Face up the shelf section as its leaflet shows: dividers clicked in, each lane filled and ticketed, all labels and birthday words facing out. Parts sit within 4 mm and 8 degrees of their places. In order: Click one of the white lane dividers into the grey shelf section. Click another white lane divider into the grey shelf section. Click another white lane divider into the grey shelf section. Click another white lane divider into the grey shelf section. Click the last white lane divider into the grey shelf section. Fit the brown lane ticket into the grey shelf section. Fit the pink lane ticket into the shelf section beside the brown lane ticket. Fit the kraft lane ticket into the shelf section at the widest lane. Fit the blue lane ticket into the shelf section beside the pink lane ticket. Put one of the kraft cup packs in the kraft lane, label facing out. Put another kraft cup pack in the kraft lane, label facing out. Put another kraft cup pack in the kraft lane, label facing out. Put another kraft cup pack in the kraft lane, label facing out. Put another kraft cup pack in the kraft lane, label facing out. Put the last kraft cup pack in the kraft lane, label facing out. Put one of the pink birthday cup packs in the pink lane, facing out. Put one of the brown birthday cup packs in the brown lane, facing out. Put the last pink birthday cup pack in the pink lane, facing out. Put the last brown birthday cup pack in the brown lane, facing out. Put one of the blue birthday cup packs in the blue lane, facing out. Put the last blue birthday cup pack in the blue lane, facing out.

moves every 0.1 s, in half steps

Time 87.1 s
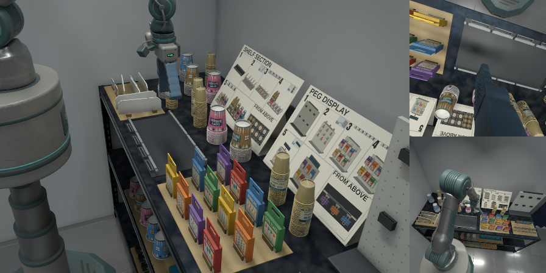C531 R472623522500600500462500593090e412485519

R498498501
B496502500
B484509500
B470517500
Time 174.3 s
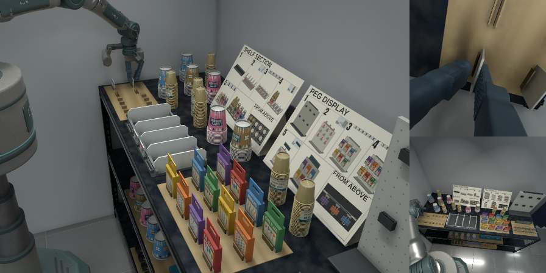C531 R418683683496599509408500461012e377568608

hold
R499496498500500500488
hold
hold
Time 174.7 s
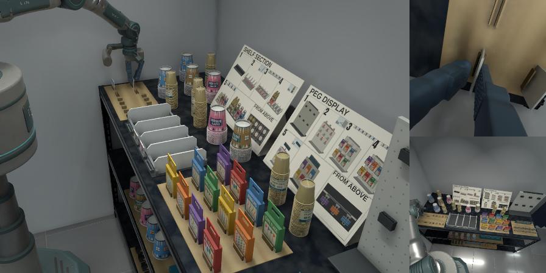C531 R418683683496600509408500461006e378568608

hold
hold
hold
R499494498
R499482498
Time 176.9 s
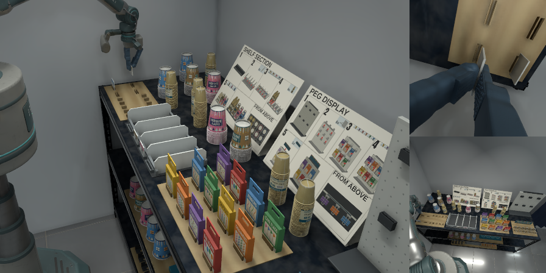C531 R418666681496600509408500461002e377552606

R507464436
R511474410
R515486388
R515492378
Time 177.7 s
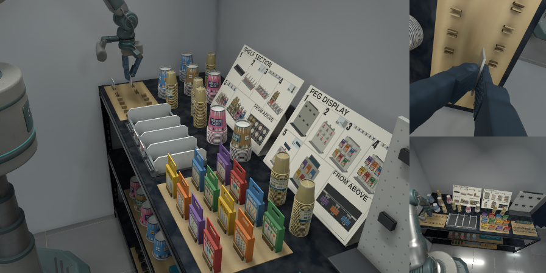C531 R424661637496599510408500461002e385523589

R516498372500500502500
R516496372
R516498372
R516496372
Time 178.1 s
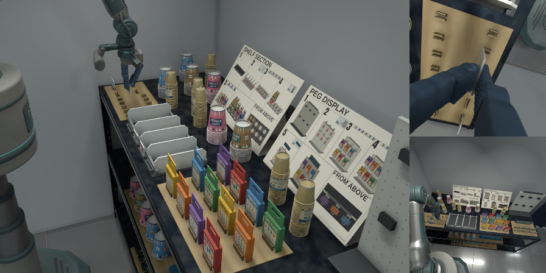C531 R427661611495599510408500461002e391515576

R516498374498500501500
R516500374
R515508378
R513520388
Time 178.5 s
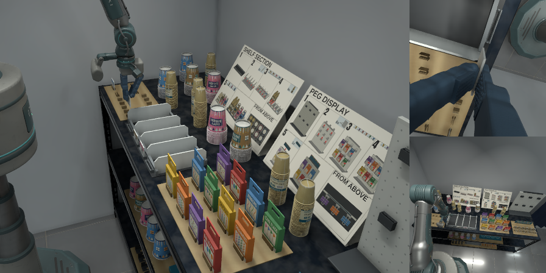C531 R430663586495599510408499461002e398511563

R509542412
R506560440
R504556468
R501538488
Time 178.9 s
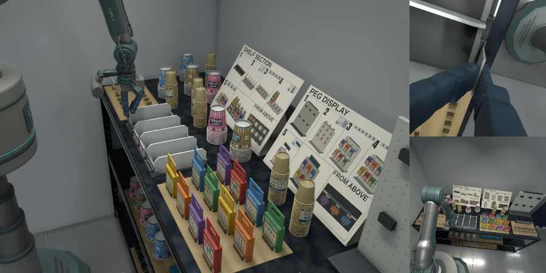C531 R432673576494599509408498461002e406518557

R499516498
hold
R498498500
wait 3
R498498501
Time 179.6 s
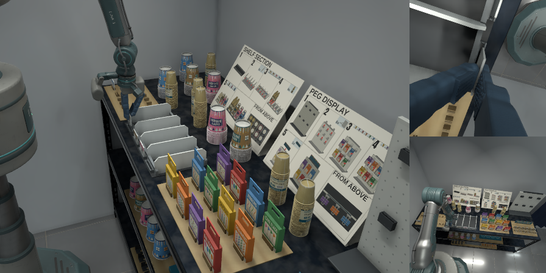C531 R432675576495599509408499461002e407520558

R498500501
hold
hold
hold
R498510500500502500500
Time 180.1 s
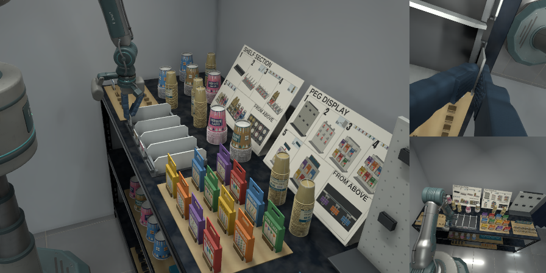C531 R432675576495599509408499461002e407520558

R498524501498502500500
R498528501
R498522500
R499516498
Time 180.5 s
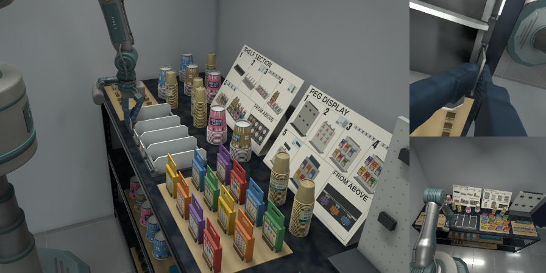C531 R432680576495600508408498462002e408525560

R499512498
R499510498
R498506500
R498502500
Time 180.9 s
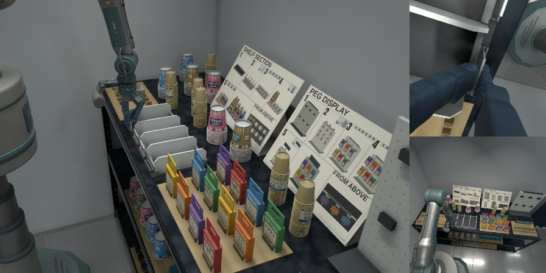C531 R432683576495600508408498462002e410527560

hold
hold
hold
R499498498500500500510
R499498498500500500506
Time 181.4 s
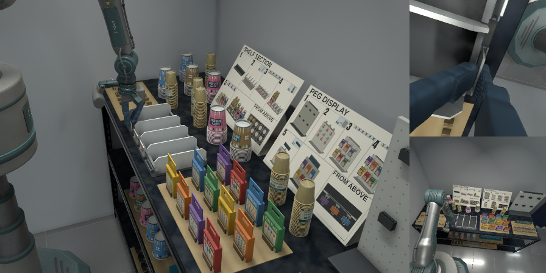C531 R432683576495600508408498462012e410527560

hold
R498498500
R496490499
R494476499
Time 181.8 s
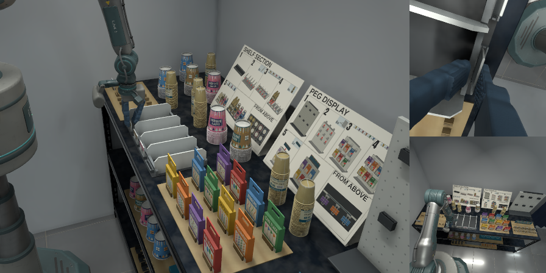C531 R431682576495600508408498462012e409527560

R494456499
R495440503
R491444519
R484466541498500500500
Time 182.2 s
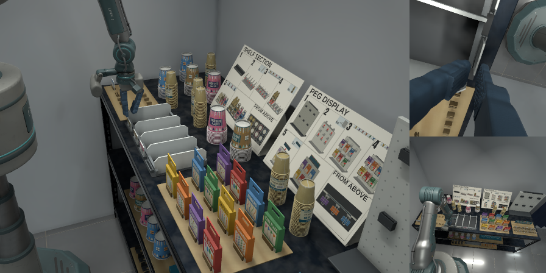C531 R430672578495600508408499462012e405518559

R471488569498500500500
R462496598499500498500
R458498613497500497500
R455498621
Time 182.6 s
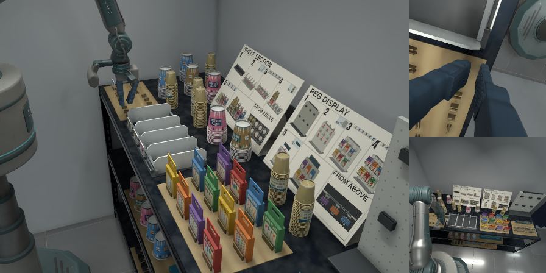C531 R423671599497600505408499462012e397518572

R455498621499500498500
R455496621499500498500
R455496619
R455498619498500500500
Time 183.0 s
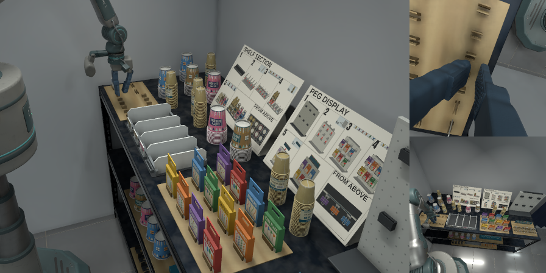C531 R414671624498600503408499462012e386522587

R457498619
R456498621499500498500
R456496621
R455496619500498498500
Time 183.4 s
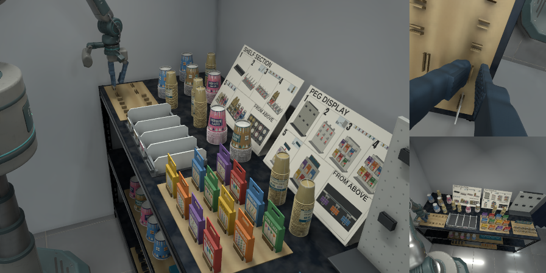C531 R406671649499600501408499462012e376529599

R456496613500500498500
R460498606499500498500
R467502587
R478510558
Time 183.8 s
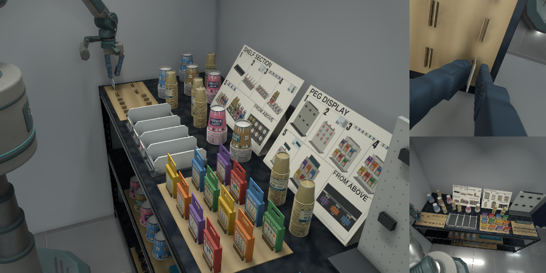C531 R398672670500600499408500462012e368540607

R489512530
hold
hold
hold
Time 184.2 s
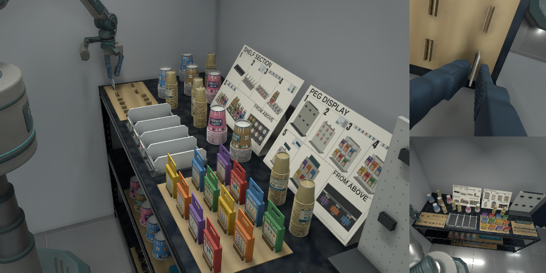C531 R397674672500600500408500462012e367543609

hold
hold
R499496496
hold
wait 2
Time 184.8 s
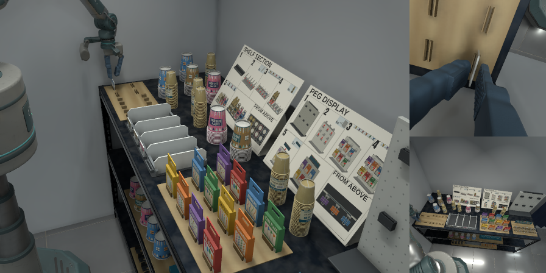C531 R397673672500600500408500462012e367543609

R499506498500498498500
R497516497
R497528497
R499532498
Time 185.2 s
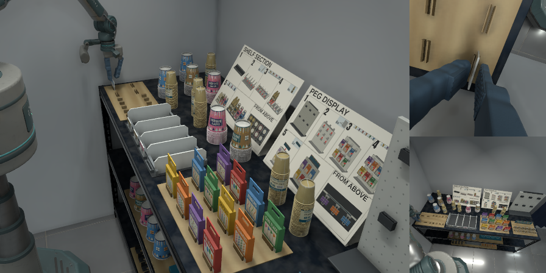C531 R397677672501600500408501461012e367545610

R500530498
R500520498500500500500
R502510499
R504504499
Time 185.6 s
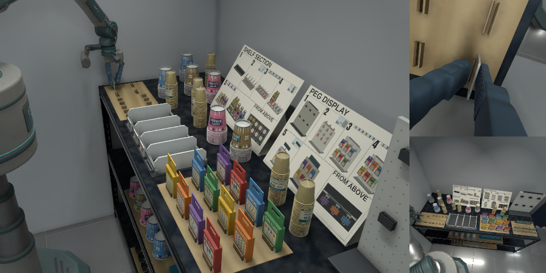C531 R397682672500600500408500461012e367550611

hold
R500498498
hold
R499496498500500500488
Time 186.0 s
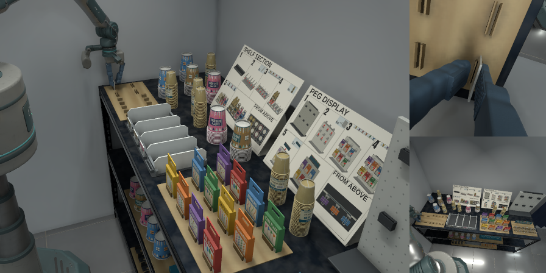C531 R398683672501600500408500461012e368551611

hold
hold
hold
hold
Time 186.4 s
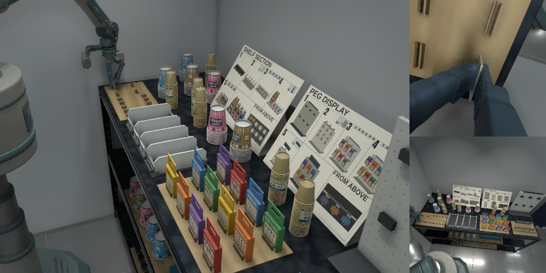C531 R398683672500600500408500461002e368551611

hold
R500490498
R500478498
R500456498
